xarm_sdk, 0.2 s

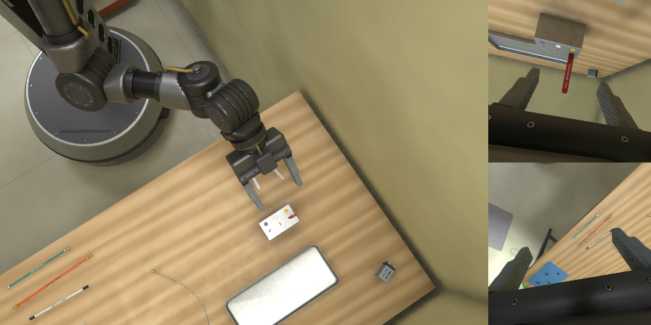R 519 93 1140, 0 0 -100, 0 100 0, 110. L 474 657 914, 67 42 -62, -54 84 0, 80. Camera 554 592 1732, -17 0 -99, 1 100 0
right.set_servo_cartesian([519.0, 92.5, 1139.7, -180.0, 0.0, -180.0])
right.set_gripper_position(850)
left.set_servo_cartesian([474.2, 657.1, 914.0, -179.9, 52.0, -147.5])
left.set_gripper_position(614)

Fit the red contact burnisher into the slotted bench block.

right.set_servo_cartesian([519.2, 92.5, 1139.6, -180.0, 0.0, -179.9])
left.set_servo_cartesian([462.3, 649.4, 928.7, -179.7, 51.9, -147.4])
